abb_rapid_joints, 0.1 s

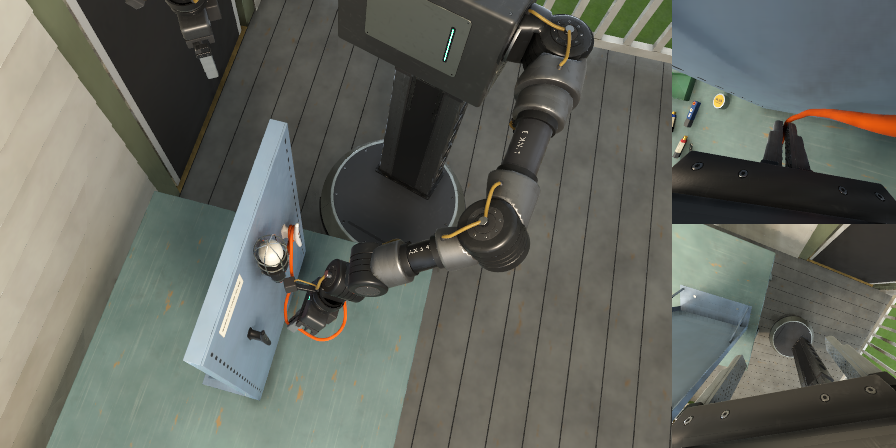R joints 157 35 -130 118 -73 49 -157, 399 -299 1355, -5 -2 -100, -68 -74 5, 110. L joints 88 14 -121 75 -27 -12 74, 696 64 978, 49 -32 -81, -87 -27 -41, 6. Torso joints 873. Camera 861 269 2233, -31 -19 -93, -53 85 0
T_ROB_R: MoveAbsJ [156.6,35.2,-130.4,118.4,-73.2,49.3,-157.4], vmax, fine, tool0;
T_ROB_R: g_MoveTo 110.0;
T_ROB_L: MoveAbsJ [88.1,13.6,-121.4,75.0,-27.4,-11.8,73.5], vmax, fine, tool0;
T_ROB_L: g_MoveTo 5.9;
Set_torso [872.8];

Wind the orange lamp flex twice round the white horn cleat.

T_ROB_R: MoveAbsJ [156.5,35.1,-130.4,118.3,-73.2,49.3,-157.4], vmax, fine, tool0;
T_ROB_L: MoveAbsJ [84.6,13.4,-120.5,81.2,-26.2,-19.7,76.2], vmax, fine, tool0;
T_ROB_L: g_MoveTo 0.0;
